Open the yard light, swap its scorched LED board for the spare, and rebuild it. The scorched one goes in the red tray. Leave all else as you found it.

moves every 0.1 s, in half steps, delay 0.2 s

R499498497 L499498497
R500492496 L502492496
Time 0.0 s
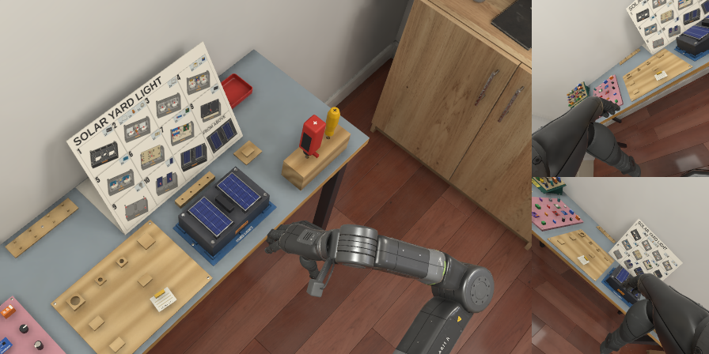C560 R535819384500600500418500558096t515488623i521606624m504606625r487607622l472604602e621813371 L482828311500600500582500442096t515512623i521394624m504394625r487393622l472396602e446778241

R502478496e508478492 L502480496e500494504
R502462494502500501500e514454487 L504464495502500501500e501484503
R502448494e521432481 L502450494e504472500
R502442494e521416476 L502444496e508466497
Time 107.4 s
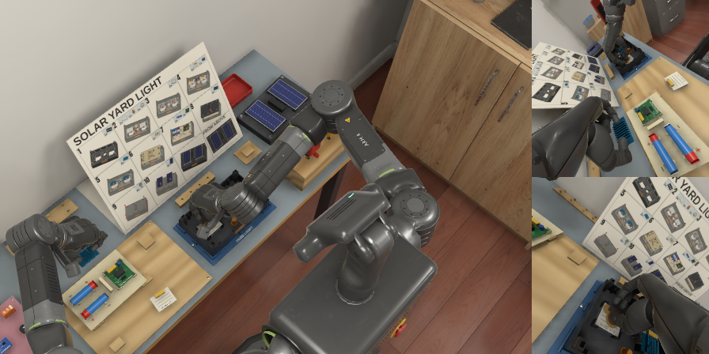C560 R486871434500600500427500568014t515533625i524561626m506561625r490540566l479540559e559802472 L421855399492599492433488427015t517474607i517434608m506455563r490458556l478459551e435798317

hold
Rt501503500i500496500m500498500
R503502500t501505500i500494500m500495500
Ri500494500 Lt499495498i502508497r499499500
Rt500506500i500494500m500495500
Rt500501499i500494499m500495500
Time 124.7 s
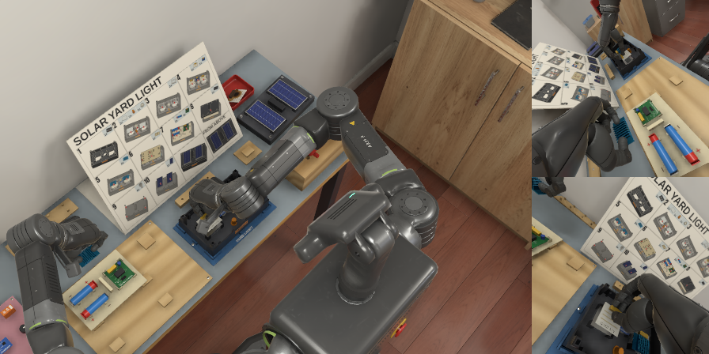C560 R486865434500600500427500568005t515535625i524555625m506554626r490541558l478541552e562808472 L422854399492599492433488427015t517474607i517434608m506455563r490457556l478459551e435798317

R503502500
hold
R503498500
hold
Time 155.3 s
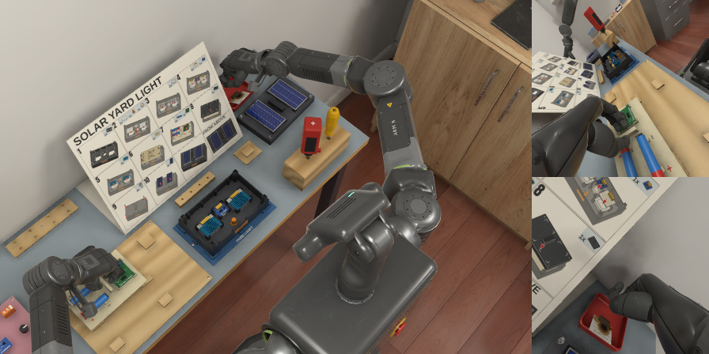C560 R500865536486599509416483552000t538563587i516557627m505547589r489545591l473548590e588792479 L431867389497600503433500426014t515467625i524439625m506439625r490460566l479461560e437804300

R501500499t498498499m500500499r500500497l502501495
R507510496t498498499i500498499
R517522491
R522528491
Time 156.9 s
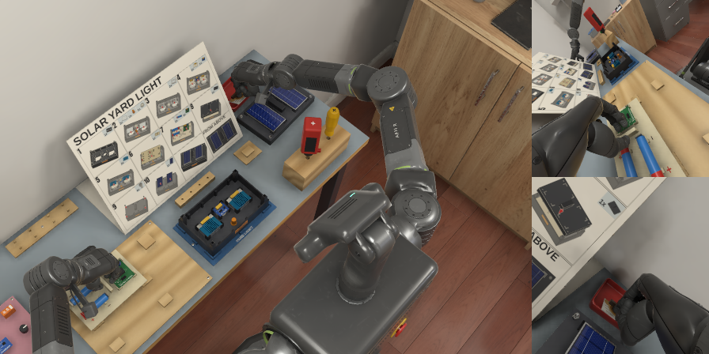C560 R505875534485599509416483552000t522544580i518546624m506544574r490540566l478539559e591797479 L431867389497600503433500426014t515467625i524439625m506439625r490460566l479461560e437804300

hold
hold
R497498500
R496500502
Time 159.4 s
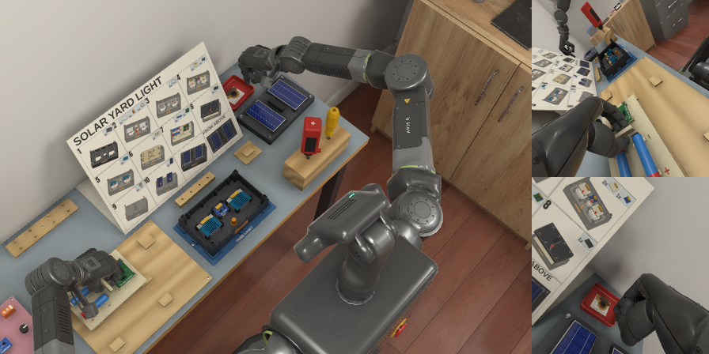C560 R513858532491599506418489556000t522544581i518546624m506544574r490540566l478539559e601785479 L431872389498600501433499426013t515467625i524439625m506439625r490460566l479461560e437806302

R552500475494506492500 L501502499
R527498487496502496500
Lm501498501
hold
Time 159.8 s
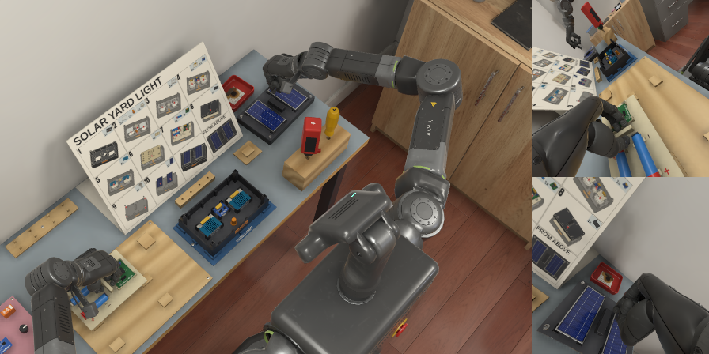C560 R529858525499600501422498562000t522544581i518546624m506544574r490540566l478539559e615785476 L431872389498600501433499426013t515468625i524439625m506440625r490460566l479461560e437806302

hold
Lt500496500i500503500m500501501
Lt500494500i500505500m500503501
Li500505500m500504501
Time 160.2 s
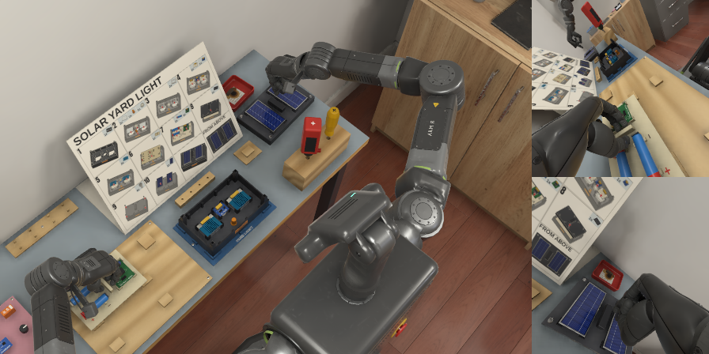C560 R530858525500600500422500562000t522544581i518546624m506544574r490540566l478539559e616785476 L431872389498600501433499426013t515468625i524439625m507440625r490460566l479461560e437806302

Lt500494500i500505500m500505500
Lt500497499i500501499m500501499
Lt501490496i499504498m499504497r500500498l500500498
Lt502484493i498507497m499506496r500500497l501500497
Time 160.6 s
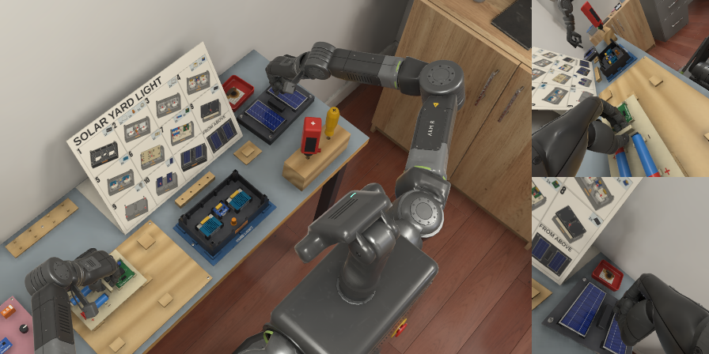C560 R530858525500600500422500562000t522544581i518546624m506544574r490540566l478539559e616785476 L431872389498600501433499426005t515463625i524443626m507443626r490460566l479461560e437806302

Lt502482493i498508497m499507497
Lt502484494r500500497l501499497
Lr500500497
L501496499m500507497l501500498
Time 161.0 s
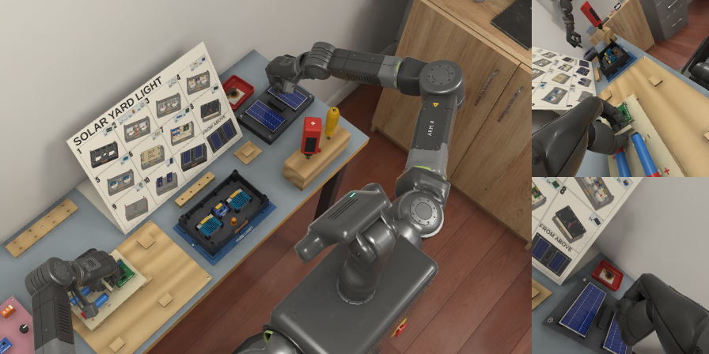C560 R530858525500600500422500562000t522544581i518546624m506544574r490540566l478539559e616785476 L431872389498600500433499426003t515462624i524443625m506443625r490460563l479461557e437806302

L506482503r500500497l500500498
L514464508
L527442521r500499497l500500498
R503496497 L545432532e493470513
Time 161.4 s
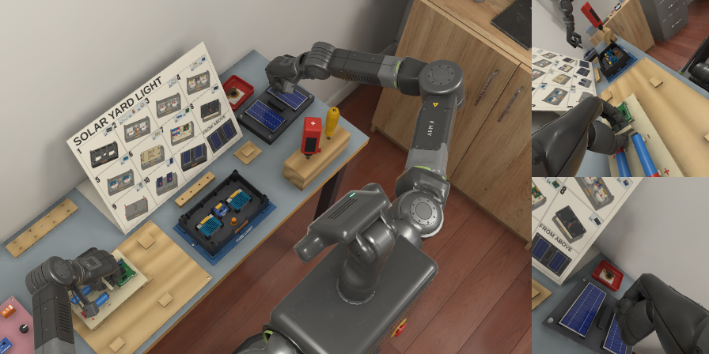C560 R530858525500600500422500562000t522544581i518546624m506544574r490540566l478539559e616785476 L432870390498600500433499426003t515462624i524444625m507443625r490460560l479460554e437806302

L562434545r500499498l500499498e492472528
R501498499 L573448554e492480540
L581466560e494488550
L585486565r500499499l500499499e496496560
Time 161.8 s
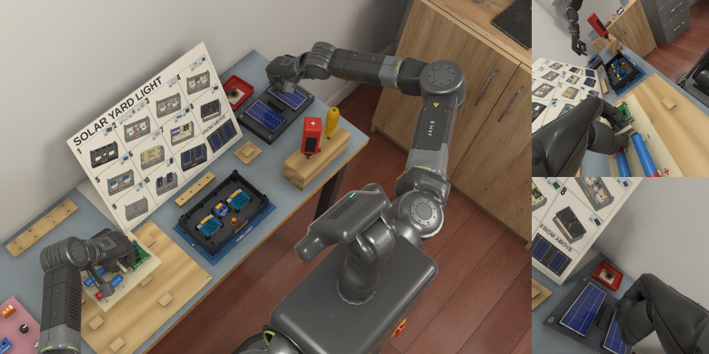C560 R530858525500600500422500562000t522544581i518546624m506544574r490540566l478539559e616785475 L440859396498600500433499426003t515462624i524444625m507443625r490459558l479460553e436801305

L588494565e499498565
L586496563501502499500e502500571
L586494563501502499500r499499499e504498571
L586498563e509496578
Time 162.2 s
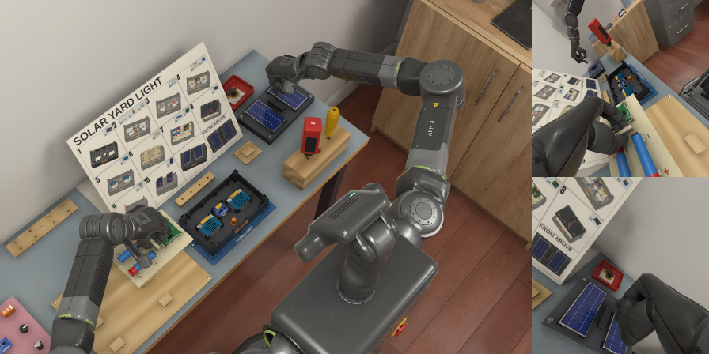C560 R530858525500600500422500562000t522544581i518546624m506544574r490540566l478539559e616785476 L460855411498600500433499426003t515462624i524444625m507443625r490458556l478459551e435800317

L585498562
L585496562
L585496562
L583496563501500499500e529496583
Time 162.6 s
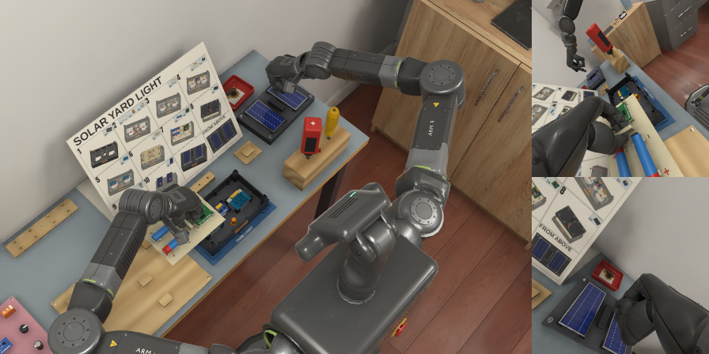C560 R530858525500600500422500562000t522544581i518546624m506544574r490540566l478539559e616785475 L478855425499600500432499427003t515462624i524444625m507443625r490457556l478458551e437799333

L578498558e531494577
L566500550
L544510529
L523518514
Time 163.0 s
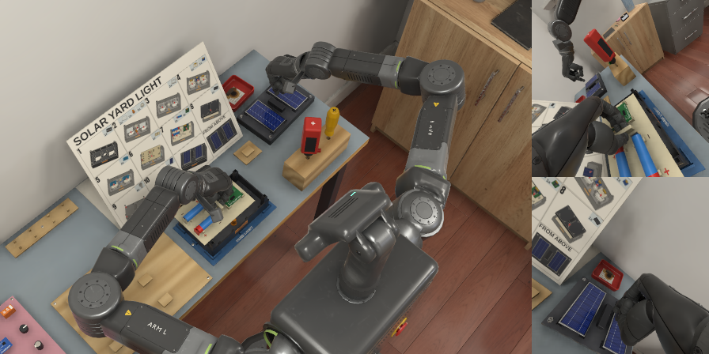C560 R530858525500600500422500562000t522544581i518546624m506544574r490540566l478539559e616785475 L495855438499600500432499427003t515462624i524444625m507443625r490457556l478458551e443799350

L506514503
L501504499
hold
hold
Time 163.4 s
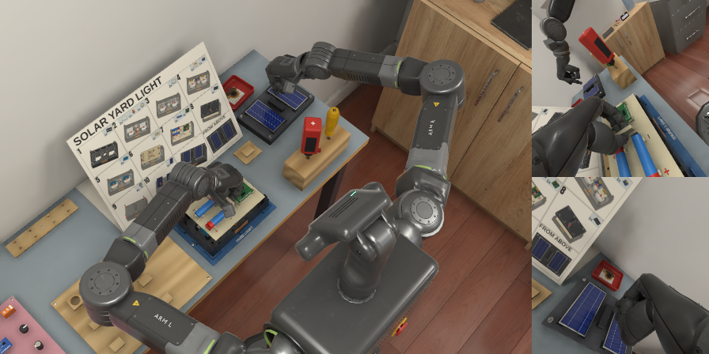C560 R530858525500600500422500562000t522544581i518546624m506544574r490540566l478539559e616785475 L500859442499600500432500427003t515462624i524444625m507443625r490457556l478458551e446801357

hold
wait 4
L498496496
hold
hold
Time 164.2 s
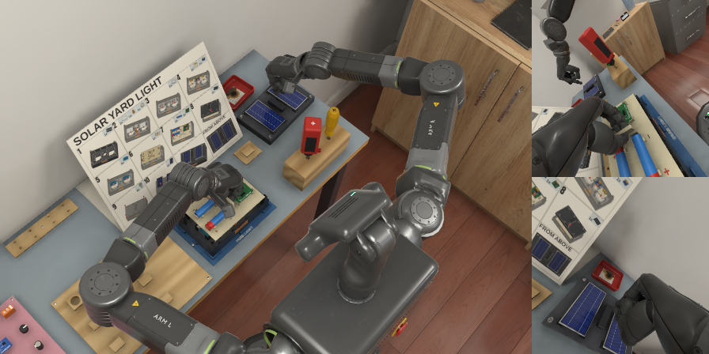C560 R530858525500600500422500562000t522544581i518546624m506544574r490540566l478539559e616785475 L500859441499600500432500427003t515462624i524444625m507443625r490457556l478458551e446801356

hold
L503504497500500503500
L503512497502498504500
L503516497
L500514497
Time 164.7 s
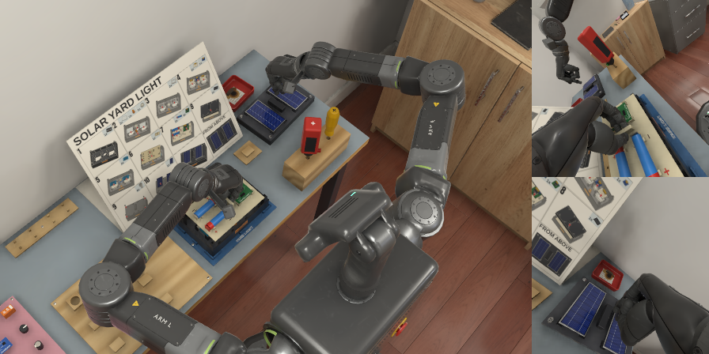C560 R530858525500600500422500562000t522544581i518546624m506544574r490540566l478539559e616785475 L500860441498600500432499427003t515462624i524444625m507443625r490457556l478458551e446801356

L500508497
hold
L500496497
hold
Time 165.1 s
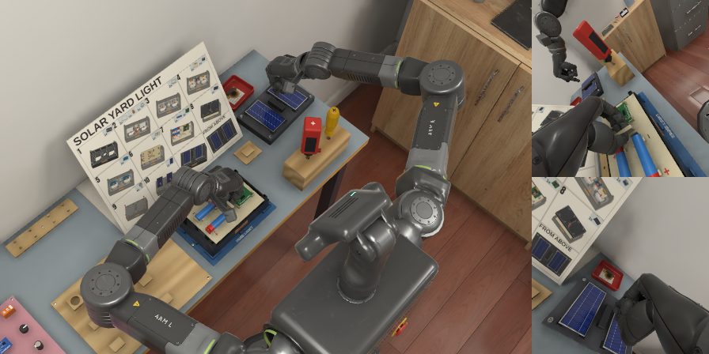C560 R530858525500600500422500562000t522544581i518546624m506544574r490540566l478539559e616785475 L500863441498600501433499426003t515462624i524444625m507443625r490457556l478458551e447802357

hold
L499506499
L499516499499500501500
L500520497
L500514497m499508496r500499500
L500506497
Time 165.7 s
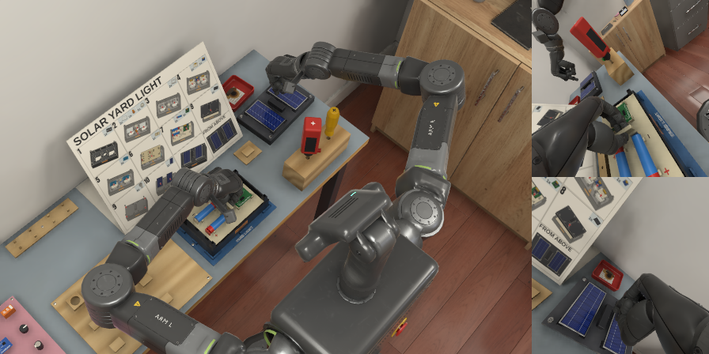C560 R530858525500600500422500562000t522544581i518546624m506544574r490540566l478539559e616785475 L499864441497600500433499426003t515462624i524444625m507443625r490457556l478458551e447803357

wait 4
L500500497t501492497i499504499m500504498
Lt500499500i500501500m500500501
Lt500501500i500499500m500499500
Lt500501500i500498500m500498500
L500500497500500500500t500502500i500497500m500497500
Lt500503500i500497500m500496500
Lm500495500
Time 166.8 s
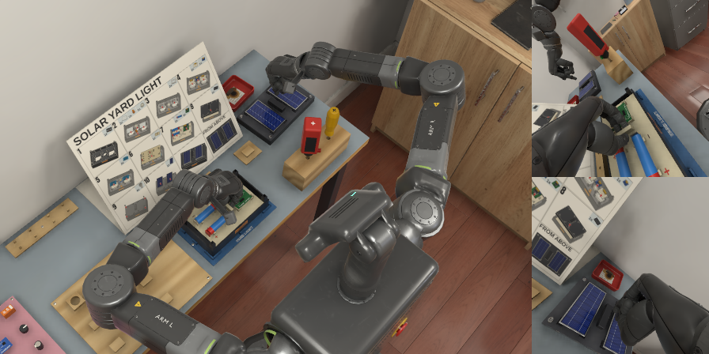C560 R530858525500600500422500562000t522544581i518546624m506544574r490540566l478539559e616785476 L499867441497600500433498426006t515464624i524442625m506443625r490457556l478458551e447805357

Li500499500
hold
Li500501500m500496501
L501492499
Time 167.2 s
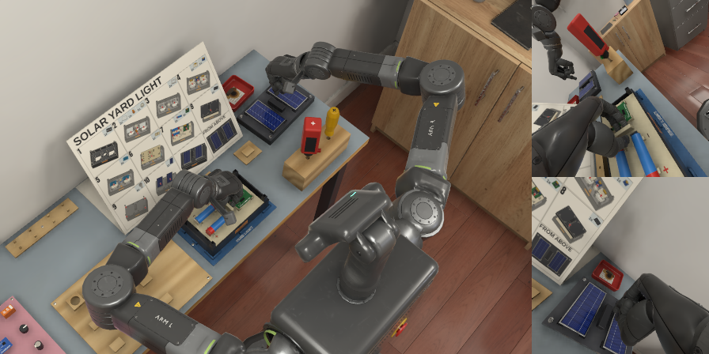C560 R530858525500600500422500562000t522544581i518546624m506544574r490540566l478539559e616785476 L499867441497600501433499426011t515466624i524439625m506441624r490457556l478458551e447805357

L501480499m500496501
L501470499m500497501e499478504
L500470497m500501500r500501501l500500501
L498476496t500501500i500499500r500502503l500501504
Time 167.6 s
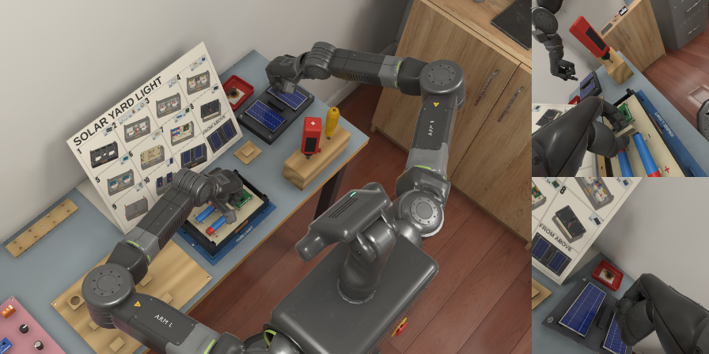C560 R530858525500600500422500562000t522544581i518546624m506544574r490540566l478539559e616785475 L499864442497600500433498426013t515466624i524440625m506437625r490457556l478458551e447804357

Lr500501503l500501503
Lr500502506l501502505
L501498499i500499500r500500504l501500503
Lr500500504l500500503
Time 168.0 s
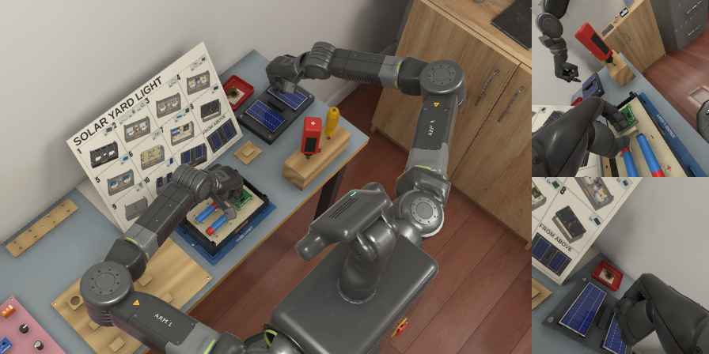C560 R530858525500600500422500562000t522544581i518546624m506544574r490540566l478539559e616785475 L499861441497600500433498426013t515467624i524439625m506438625r490458559l478459554e446801357

Rt499501502i499505502m500500501 Lr500500502l500500502
Rt499499515i498519504m500501511 Lr500500502
Rt497483537i499537505m499513533 Lr500500502
Rt495455541i502548501m499543547 Lr500500502l501500501
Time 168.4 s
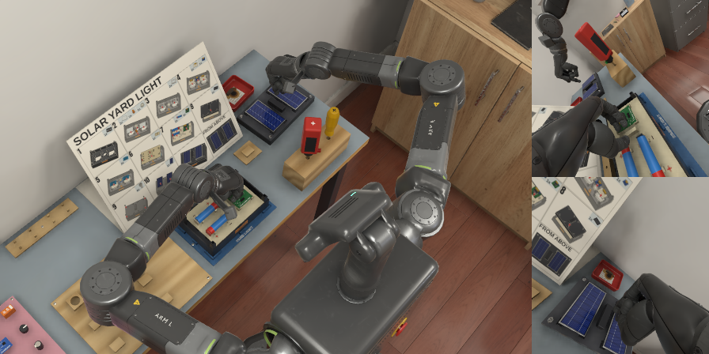C560 R530858525500600500422500562000t521544581i517546624m506544574r490540566l478539559e616785475 L499861442497600500433498426014t515467624i524439625m506438625r490459563l478460557e447801357

Rt495448528i507544497m500558539l501500500
Rt497459508i504525496m501544518 Lr500501501
Rt499480498i505514496m501526502 Ll500501501
Rm501511499
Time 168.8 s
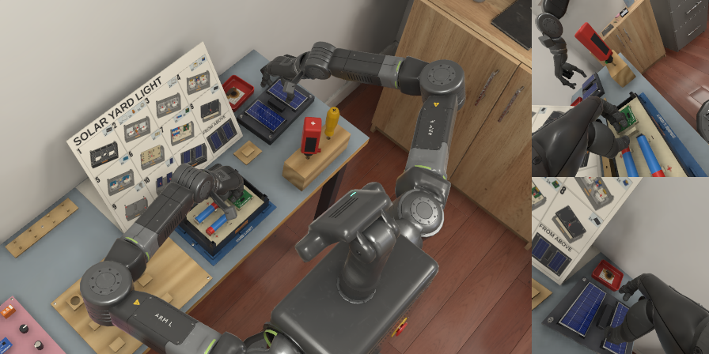C560 R530858525500600500422500562079t516500626i520597627m505589626r490540566l478539559e616785475 L499861441497600500433498426014t515467624i524439625m506438625r490459566l479460559e447801357

hold
Ri501501500
hold
hold
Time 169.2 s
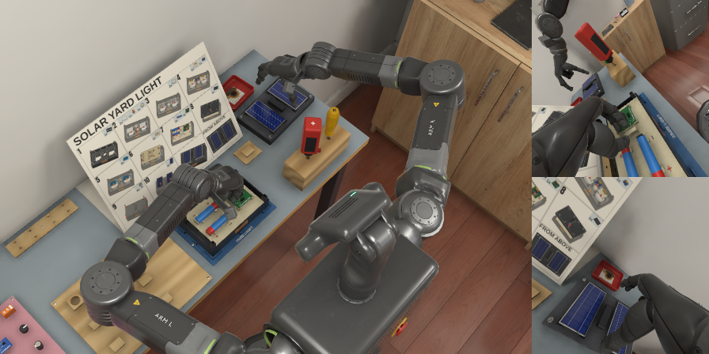C560 R530858525500600500422500562096t515488623i523606624m506606625r490540566l479539559e616785475 L499861441497600500433498426014t515467624i524439625m506438625r490460566l478461560e447801357

hold
R500516497t500510501i500495501m500494500 L500476497t500506500i500494500m500494500
R500534497t500515501i500489501m500489500 L497452494t500512500i500489500m500489500
R500540497t500515501i500488501m500488500 L483434481501498499500t500516500i500484500m500484500
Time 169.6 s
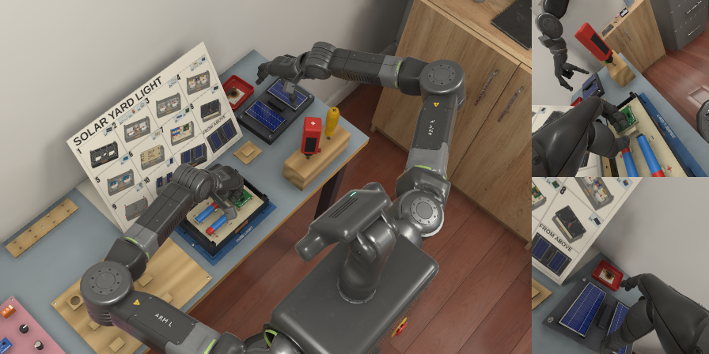C560 R530858525500600500422500562096t515488623i524606624m506606625r490540566l479539559e616785475 L499861441497600500433498426014t515467624i524439625m506438625r490460566l478461560e447801357

R500534497t500507500i500488500m500488500 L465434464503496497500t500518500i500482500m500483500
R501518496t500505500i500496500m500495500 L445450445504492496500t500515500i500485500m500485500e464476427
R501504496i500496500m500495500 L432472432504492496500e464488413
Rt500506500i500499500m500499500 L423482427504490496500e468500403
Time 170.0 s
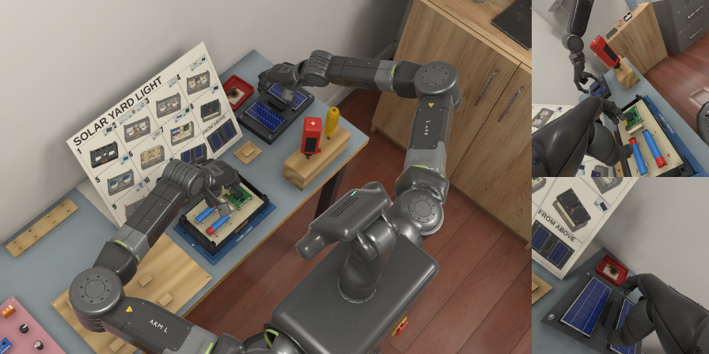C560 R530867525500600500422500562073t515503624i524591626m506592625r490540566l479539559e614788476 L495848437498600502434500425050t515485625i524420625m506420625r490460566l478461560e443796352

Rt500514500i500495500m500494500r500500498l500500499 L426486427504492493500e475504402
Rt500501500i500501500m500499500r499500500l501500500 L425486428504492493500
Rt500496500i500499500m500498500r500500501l500500501 L425484428504490496500
Rr500500501l500500501 L426484427504490496500
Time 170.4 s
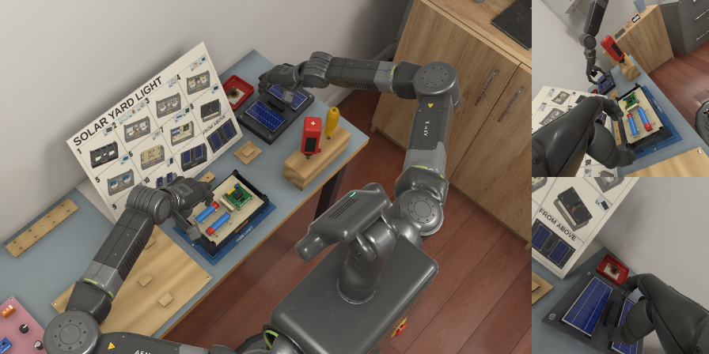C560 R530867525500600500422500562060t515513624i524587626m506588625r490540565l479539559e614788476 L479844422502600506439506421064t515492624i524414625m506414625r490460566l478461560e436794331

L428486428504492496500
L428486431504492496500
L435486435504492496500e510498423
L449488449503494494500e510494438
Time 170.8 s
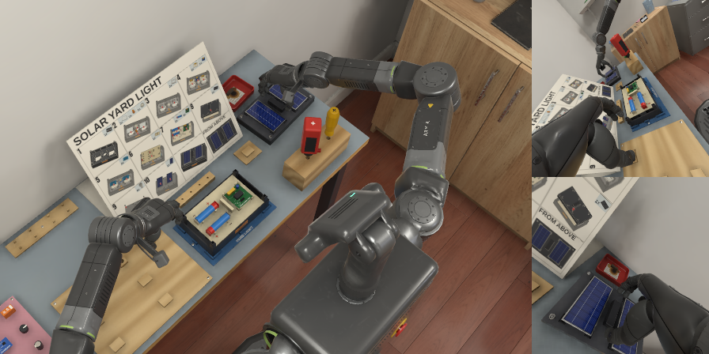C560 R531867525500600500422500562066t515506624i524588626m506587625r490540566l478539560e614788476 L463841408505599510445511417064t515492624i524414625m506414625r490460566l478461560e435796310

L462492464503496497500
L481496482
L494498492
hold
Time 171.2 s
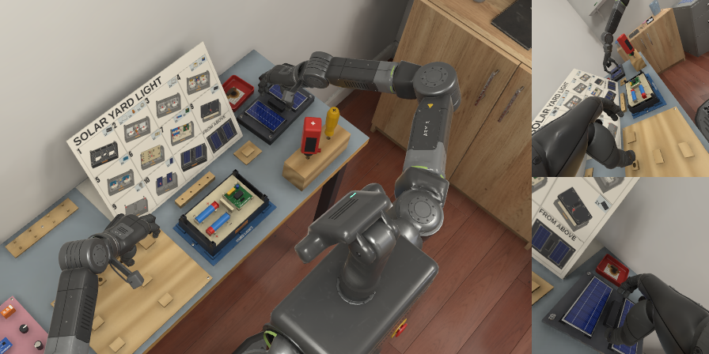C560 R530867525500600500422500562067t515506624i524588626m506587625r490540566l478539560e614788476 L453840399507599512449514415064t515492624i524414625m506414625r490460566l478461560e437796297

L501498499
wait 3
L501500499
hold
L501498499
hold
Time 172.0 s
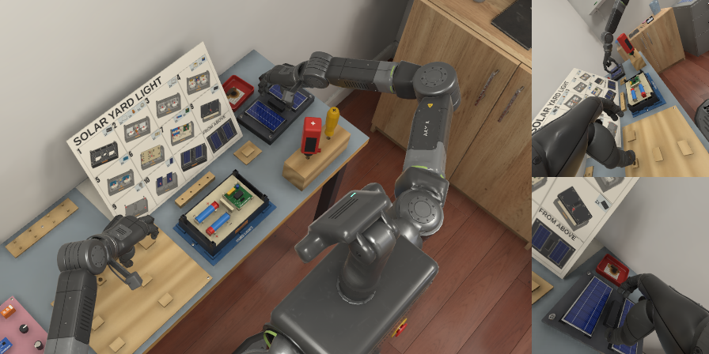C560 R530867525500600500422500562067t515506624i524588626m506587625r490540566l478539560e614788476 L453840399507599512449514415064t515492624i524414625m506414625r490460566l478461560e437796296

hold
R503508500
R504518501
R504524501
R501520499
R500512497
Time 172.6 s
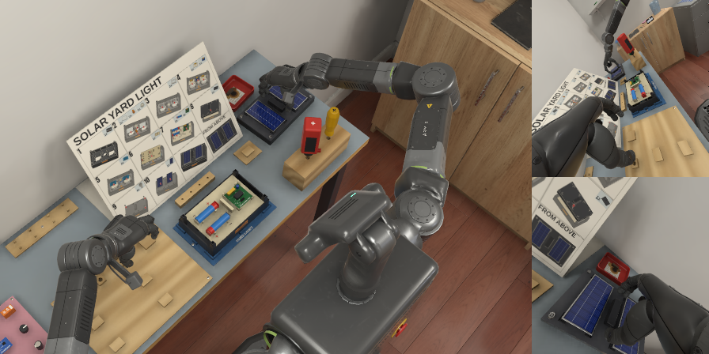C560 R531869525500600500422500562067t515506624i524588626m506587625r490540566l478539560e613789476 L453840399507599512449514415064t515492624i524414625m506414625r490460566l478461560e437796297

hold
hold
Rt500503500i500498500m500497500
Rt500505500i500496500m500495500
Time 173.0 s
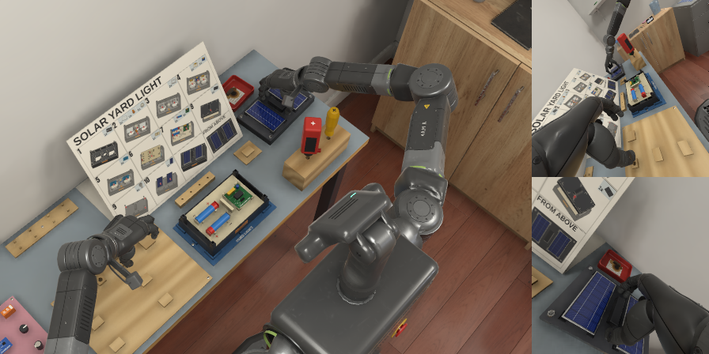C560 R531872525500600500422500562066t515506624i524588626m506587625r490540566l478539560e612790477 L453840399507599512449514415064t515492624i524414625m506414625r490460566l478461560e437796297

Ri500496500
Rt500505500i500496500m500495500
Rt500504500i500496500m500495500
Rt500504500i500496500m500495500
Rt500504500i500495500m500495500
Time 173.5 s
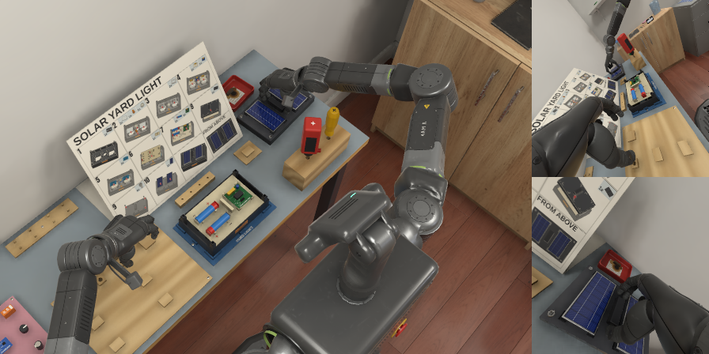C560 R531872525500600500422500562057t515511624i524583626m506582625r490540566l478539560e612790477 L453840399507599512449514415064t515492624i524414625m506414625r490460566l478461560e437796297

Rt500499500i500495500m500495500
Ri500495500m500496500
Ri500495500m500501500
Ri500494500
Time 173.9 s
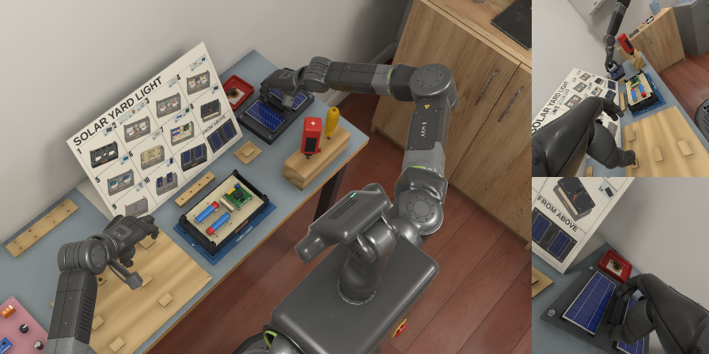C560 R531872525500600500422500562051t515512624i524579626m506577625r490540566l478539560e612790477 L453840399507599512449514415064t515492624i524414625m506414625r490460566l478461560e437796297

hold
Rt500502500i500499500m500499500
Rt500509499i500497499m500496499r500500499l501500499
Rt501515499i499493499m500493499r500500497l501500497
Rt501519498i499490498m500492498
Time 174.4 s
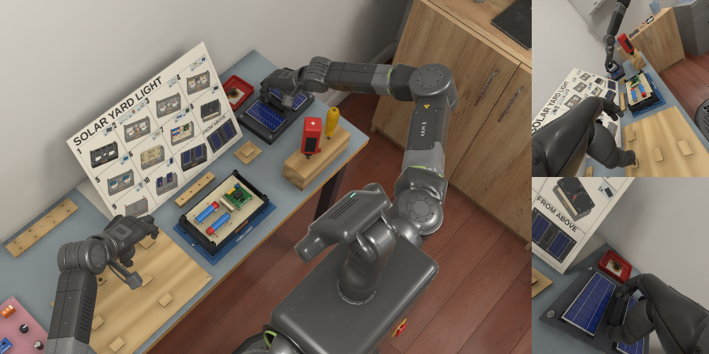C560 R531872525499600500422499562051t515510624i524575626m506577625r490540566l478539560e612790477 L453840399507599512449514415064t515492624i524414625m506414625r490460566l478461560e437796296

Rt501517498r500500497l501500497
Rt501518497i499488498m500491498r500500497l501500497
R501496499
R501476499r500500497l500500498
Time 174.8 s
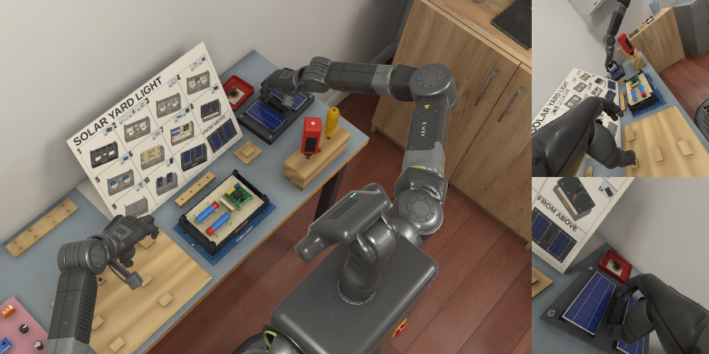C560 R531872525500600500422500562048t515513624i524575625m506575625r490540563l479539557e612790477 L453840399507599512449514415064t515492624i524414625m506414625r490460566l478461560e437796297

R501452499i499489498r500500497l500500498
R504420493
R512402484r500501497l500501498e538472489
R522400466e550474479
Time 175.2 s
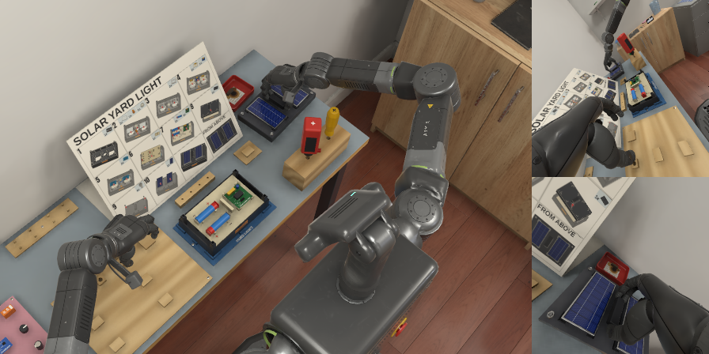C560 R531866525500600500422500562047t515513624i524574625m506575625r490540559l479539554e614789476 L453840399507599512449514415064t515492624i524414625m506414625r490460566l478461560e437796297

R523412447
R500440428499502499500
R466464417499504499500t501519498r499501499l500501499
R440482412
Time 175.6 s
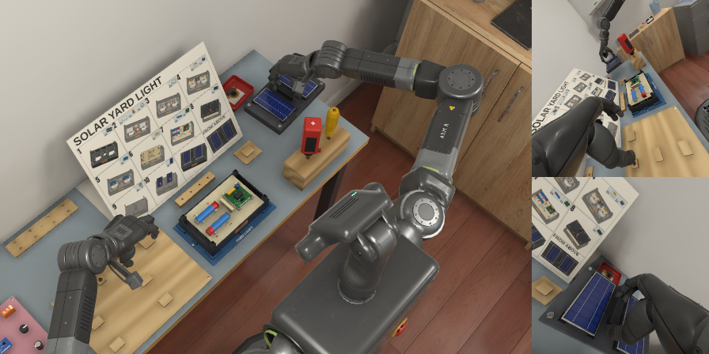C560 R535848517499600500422499563047t515513624i524574625m506575625r490541557l479540552e624784472 L453840399507599512449514415064t515492624i524414625m506414625r490460566l478461560e437795296

R430492414500502500500e452480515
R430496414500504500500r500502499l500501499e442476517
R433496414500504500500e434480517
R433496414499504499500e427480516
